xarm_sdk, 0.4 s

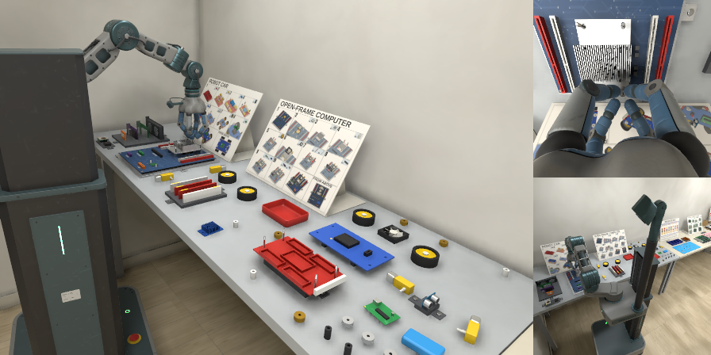R 300 -511 77, -1 0 -100, 82 -57 -1, 17, tips 0 -17 157, 18 0 157, 0 19 156, -18 0 157. Base. Camera -1236 -57 558, 82 -43 -39, -45 -89 5
arm.set_servo_cartesian([299.6, -510.8, 76.9, -179.6, 0.1, 55.5])
arm.set_gripper_position(89)
arm.move_thumb(0.0, -16.9, 156.8)
arm.move_index(17.6, 0.0, 156.9)
arm.move_middle(0.0, 18.8, 156.5)
arm.move_ring(-17.8, 0.0, 157.2)
base.move(0.0, 0.0, 0.0)

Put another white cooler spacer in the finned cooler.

arm.set_servo_cartesian([264.5, -507.7, 116.5, -179.4, -0.2, 50.4])
arm.set_gripper_position(98)
arm.move_thumb(0.0, -18.8, 157.7)
arm.move_index(17.9, 0.0, 156.9)
arm.move_middle(0.0, 18.8, 157.5)
arm.move_ring(-18.1, 0.0, 157.2)
